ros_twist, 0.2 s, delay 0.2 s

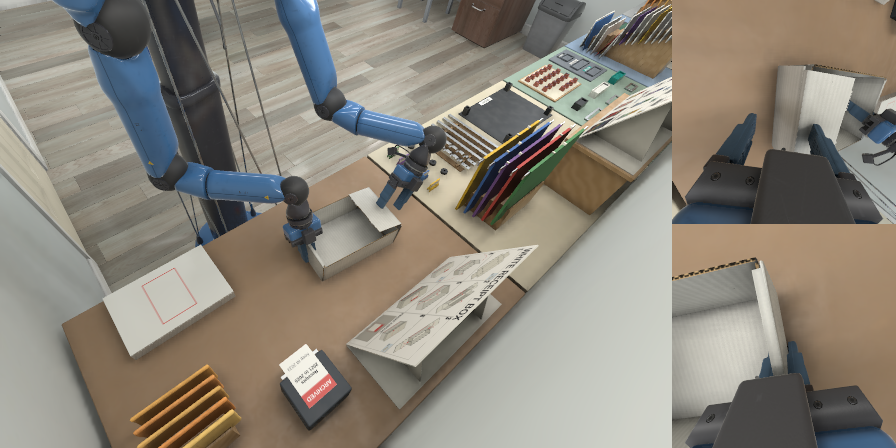R 405 -91 23, 31 -11 -95, -35 -94 -1, 14. L 505 177 87, -10 -53 -84, -37 -77 53, 76. Base. Camera 735 -501 914, -31 50 -81, 80 60 7

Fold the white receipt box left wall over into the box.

right_twist: {linear: {x: 0.000, y: 0.000, z: 0.000}, angular: {x: 0.00, y: 0.00, z: 0.00}}
right_gripper: {position: 0.010}
left_twist: {linear: {x: -0.041, y: -0.094, z: 0.012}, angular: {x: 0.48, y: -0.26, z: 0.09}}
left_gripper: {position: 0.059}
cmd_vel: {linear: {x: 0.000, y: 0.000}, angular: {z: 0.00}}
